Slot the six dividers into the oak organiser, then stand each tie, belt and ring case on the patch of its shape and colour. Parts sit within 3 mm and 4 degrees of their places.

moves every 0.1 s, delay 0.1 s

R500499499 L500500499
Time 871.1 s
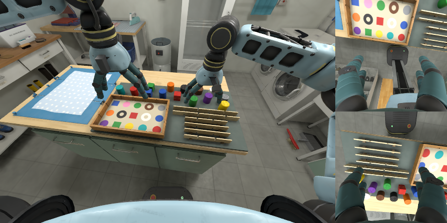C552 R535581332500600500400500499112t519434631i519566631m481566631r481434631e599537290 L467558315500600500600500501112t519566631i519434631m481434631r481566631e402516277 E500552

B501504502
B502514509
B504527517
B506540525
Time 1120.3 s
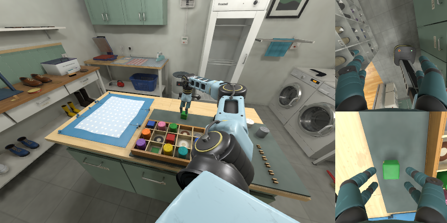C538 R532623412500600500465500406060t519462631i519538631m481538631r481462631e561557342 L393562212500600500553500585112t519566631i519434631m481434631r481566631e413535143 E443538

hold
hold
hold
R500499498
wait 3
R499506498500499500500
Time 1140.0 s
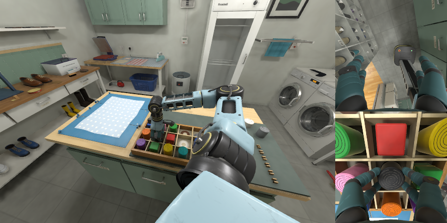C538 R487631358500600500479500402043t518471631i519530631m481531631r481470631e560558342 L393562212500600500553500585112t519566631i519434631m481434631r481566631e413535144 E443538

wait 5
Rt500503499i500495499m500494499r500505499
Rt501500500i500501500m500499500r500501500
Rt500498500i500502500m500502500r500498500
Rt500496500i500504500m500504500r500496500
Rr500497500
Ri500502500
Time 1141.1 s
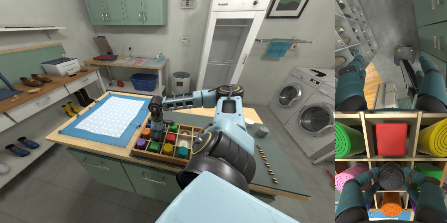C538 R487631358500600500479500402049t519468631i519533631m481534631r481467631e560558342 L393562212500600500553500585112t519566631i519434631m481434631r481566631e413535144 E443538

Rm500501500
hold
R500496499
R500490499
R501482499t500499500
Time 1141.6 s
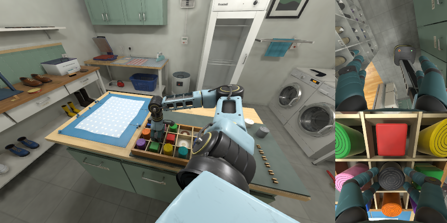C538 R487631358500600500479500402051t519467631i519534631m481534631r481467631e560558342 L393562212500600500553500585112t519566631i519434631m481434631r481566631e413535144 E443538

R501475499
R501470499
R500469499
R501474499
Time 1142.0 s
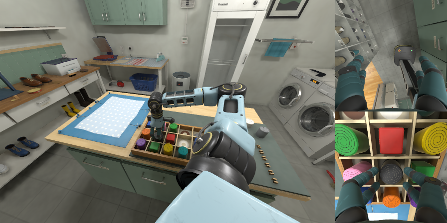C538 R487624358500600500479500402051t519466630i519534631m481534631r481467631e561555342 L393562212500600500553500585112t519566631i519434631m481434631r481566631e413535144 E443538

hold
R501492499
hold
hold
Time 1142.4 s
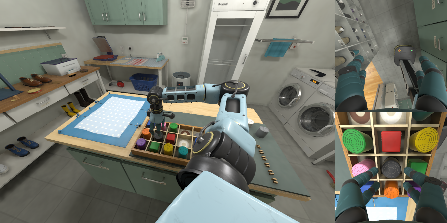C538 R487619358500600500479500402051t519466630i519534631m481534631r481467631e561554341 L393562212500600500553500585112t519566631i519434631m481434631r481566631e413535144 E443538

hold
hold
B499500499
B493497497
B481493491
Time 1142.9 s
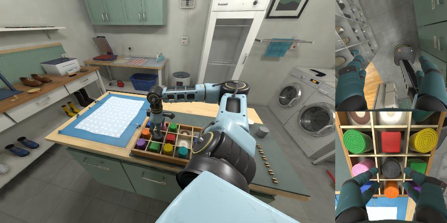C538 R487619358500600500479500402051t519466630i519534631m481534631r481467631e562553341 L393562212500600500553500585112t519566631i519434631m481434631r481566631e414535143 E443538

R503499499 B468488485
B456484480
B447480476
B441478473
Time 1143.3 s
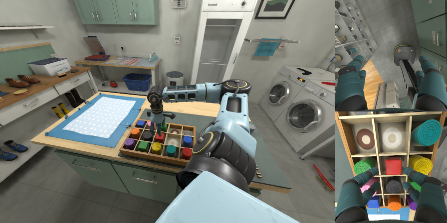C538 R488618358500600500479500402051t519466630i519534631m481534631r481467631e563552341 L394562212500600500553500585112t519566631i519434631m481434631r481566631e414535143 E443538

B438477472
B439478473
B442479474
B449481476
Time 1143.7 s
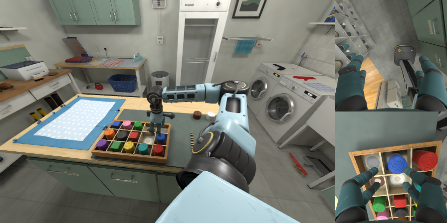C538 R487619358500600500479500402051t519466630i519534631m481534631r481467631e560554341 L393562212500600500553500585112t519566631i519434631m481434631r481566631e412535143 E443538

B458484480
B470489486
B483494492
hold
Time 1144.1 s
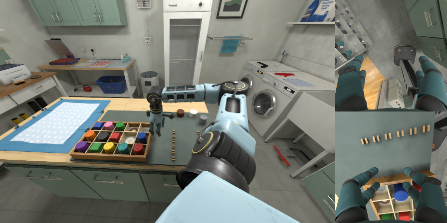C538 R486618358499600500479500402051t519466630i519534631m481534631r481467631e559554342 L392561212499600500553500585112t519566631i519434631m481434631r481566631e410535144 E443538

hold
hold
hold
hold
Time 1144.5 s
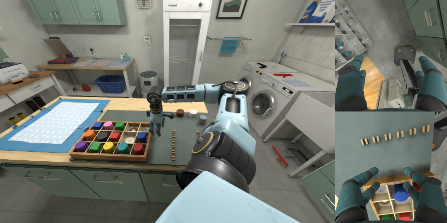C538 R487619358500600500479500402051t519466630i519534631m481534631r481467631e562554341 L393562212500600500553500585112t519566631i519434631m481434631r481566631e414535144 E443538

hold
hold
hold
hold
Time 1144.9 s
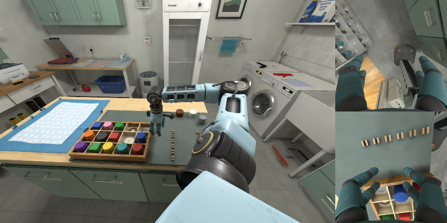C538 R487618358500600500479500402051t519466630i519534631m481534631r481467631e561554342 L393562212500600500553500585112t519566631i519434631m481434631r481566631e413535144 E443538

hold
hold
R513499505
R525500511
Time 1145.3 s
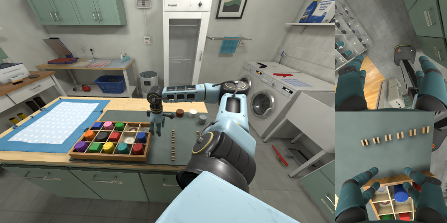C538 R487618358500600500479500402051t519466630i519534631m481534631r481467631e561553341 L393562212500600500553500585112t519566631i519434631m481434631r481566631e413535144 E443538

R540500520
R551501525
R561501531
R569502535
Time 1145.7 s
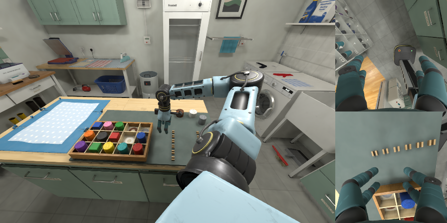C538 R501619366500600500479500402051t519466630i519534631m481534631r481467631e567540335 L393562212500600500553500585112t519566631i519434631m481434631r481566631e413535144 E443538

R573503537
R576503538
R576504539
R576504539e511498489
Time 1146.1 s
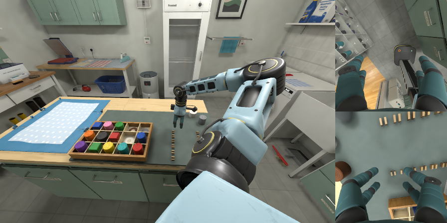C538 R523620378499600499479499402052t519466630i519534631m481534631r481466631e572532328 L393562212500600500553500585112t519566631i519434631m481434631r481566631e413535144 E443538

R575504538
R573504536501499499500
R567504533
R560503529
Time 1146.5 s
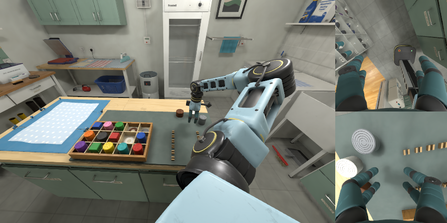C538 R546622390499600500479499402052t519466630i519534631m481534631r481466631e574534327 L393562212500600500553500585112t519566631i519434631m481434631r481566631e412535144 E443538

R548503524
R537503518
R524503511
hold
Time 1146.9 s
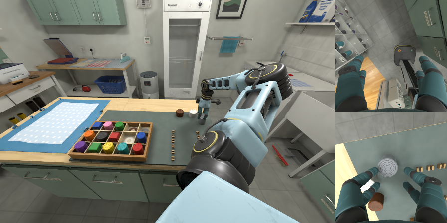C538 R559623397499600500480500402052t519466630i519534631m481534631r481466631e574537328 L393562212500600500553500585112t519566631i519434631m481434631r481566631e412535143 E443538

hold
hold
hold
hold
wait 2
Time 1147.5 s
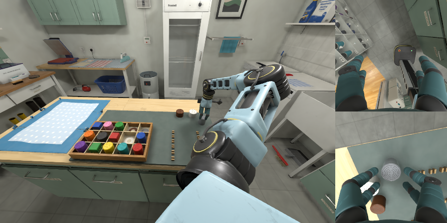C538 R560624397500600500480500402052t519466630i519534631m481534631r481466631e574537328 L393562212500600500553500585112t519566631i519434631m481434631r481566631e412535144 E443538

R503506498
R505512498
R505517498
R503516499
R501511499
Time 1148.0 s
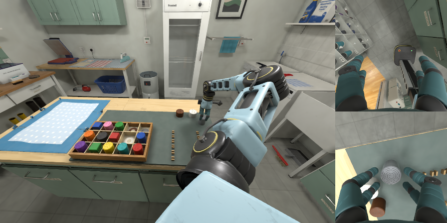C538 R562627397500600500480500402052t519466630i519534631m481534631r481466631e574539330 L393562212500600500553500585112t519566631i519434631m481434631r481566631e412535144 E443538

hold
hold
hold
hold
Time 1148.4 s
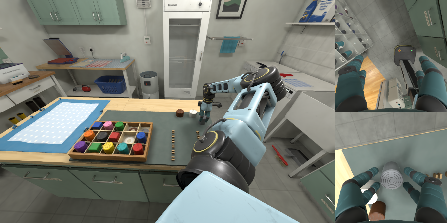C538 R562629397500600500480500402052t519466630i519534631m481534631r481466631e573539330 L393562212500600500553500585112t519566631i519434631m481434631r481566631e412535144 E443538

hold
Rt500506500i500494500m500494500r500506500
Rt500503500i500496500m500495500r500504500
Rt500512498i500482496m500481496r500518496
Rt500504500i500496500m500495500r500504500
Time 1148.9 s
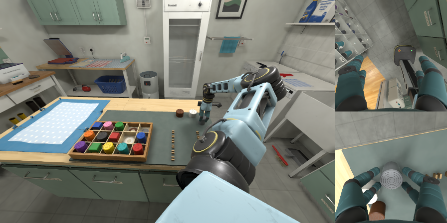C538 R562629397500600500480500402041t519471630i519528630m481528630r481472630e573539330 L393562212500600500553500585112t519566631i519434631m481434631r481566631e412535144 E443538

Rt500504501i500496501m500496501r500504501
Rt500503501i500495500m500494500r500506500
Rt500514496i500477492m500476492r500524492
Rt500524490i500463482m500463481r500537482
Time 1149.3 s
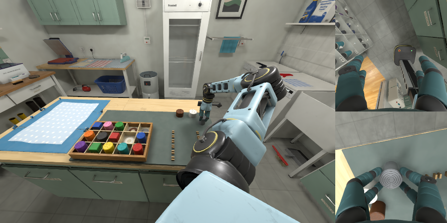C538 R562629397500600500480500402032t519475631i519524630m481524631r481476631e573539330 L393562212500600500553500585112t519566631i519434631m481434631r481566631e412535144 E443538

R500498499t500521491i500468485m500467484r500533484
R500492499t499516494i500474489m500473488r500527488
R499483498t499509498i500482494m500482494r500518494
R494474497t499506499i500487496m500486496r500514496
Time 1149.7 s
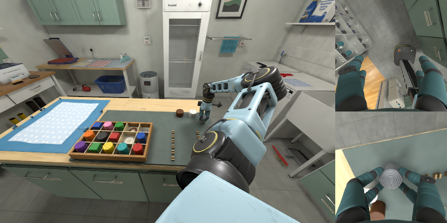C538 R561628397500600500480500402030t519477630i519523630m481523630r481477630e573539329 L393562212500600500553500585112t519566631i519434631m481434631r481566631e412535143 E443538

R485467495m500487496r500513496
R470465492i500488497r500513496e502489493
R455467489t499507498i500489497m500488496
R440474486t499508498i500487496m500486495r500515495
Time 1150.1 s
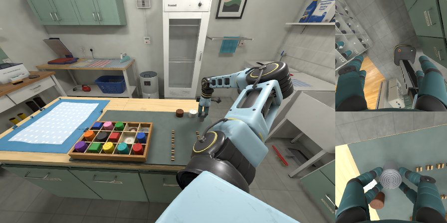C538 R554618396500600500480500402031t519475630i519523630m481523630r481476630e574534327 L393562212500600500553500585112t519566631i519434631m481434631r481566631e412535144 E443538

R430481484t499509497i500485495m500484494r500517494
R424489482t500510497i500483494m500482494r500519494
R421494481
R421497481t500511497i500482494m500481493r500519493
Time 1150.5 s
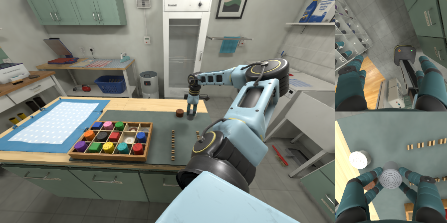C538 R532613391501600500480501402031t519476630i519523630m481523630r481476630e571534330 L393562212500600500553500585112t519566631i519434631m481434631r481566631e412535144 E443538

R421498482r500520493
R421499482
R421499482
R421500482
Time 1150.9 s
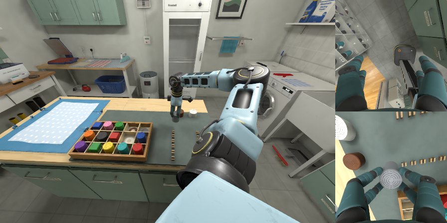C538 R507613385501600500480500402030t519476630i519523630m481523630r481476630e565543338 L393562212500600500553500585112t519566631i519434631m481434631r481566631e413535144 E443538

R422500482e457585527
R424501483e444584522
R425501483500501501500e436570515
R430502483t499510497m501482494r501519494
